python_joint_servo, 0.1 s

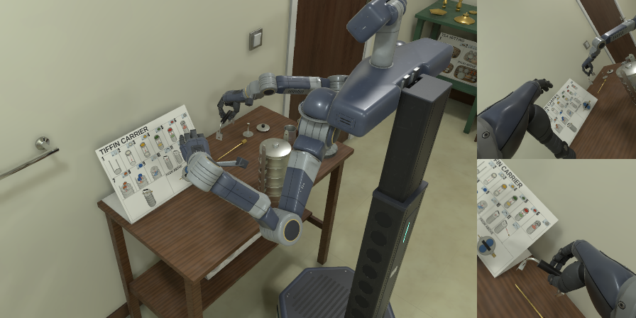R joints 15 57 -71 77 22 -55 40, 628 28 220, 25 10 -96, 90 35 27, 14, tips 16 31 125, 24 60 126, 6 60 125, -10 42 58, -22 42 52. L joints 101 55 -29 90 109 -108 -48, 301 475 419, 41 -29 -87, -71 50 -50, 96, tips 15 28 114, 21 -121 115, 4 -122 116, -13 -122 112, -28 -118 91. Torso joints 664. Base. Camera -492 1180 1255, 53 -58 -62, -74 -67 0
right.servo_j([0.267, 0.994, -1.240, 1.346, 0.382, -0.951, 0.704])
right.gripper.move(0.014)
right.move_thumb(0.016, 0.031, 0.125)
right.move_index(0.024, 0.060, 0.126)
right.move_middle(0.006, 0.060, 0.125)
right.move_ring(-0.010, 0.042, 0.058)
right.move_little(-0.022, 0.042, 0.052)
left.servo_j([1.769, 0.960, -0.512, 1.564, 1.911, -1.876, -0.832])
left.gripper.move(0.096)
left.move_thumb(0.015, 0.028, 0.114)
left.move_index(0.021, -0.121, 0.115)
left.move_middle(0.004, -0.122, 0.116)
left.move_ring(-0.013, -0.122, 0.112)
left.move_little(-0.028, -0.118, 0.091)
torso.move(0.664)
base.move(0.000, 0.000, 0.000)

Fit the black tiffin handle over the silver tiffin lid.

right.servo_j([0.264, 0.970, -1.246, 1.550, 0.283, -1.178, 0.841])
right.gripper.move(0.000)
right.move_thumb(0.016, 0.038, 0.123)
right.move_index(0.023, 0.057, 0.124)
right.move_middle(0.006, 0.057, 0.124)
right.move_ring(-0.010, 0.041, 0.059)
right.move_little(-0.021, 0.041, 0.053)
left.servo_j([1.768, 0.961, -0.512, 1.564, 1.911, -1.876, -0.832])
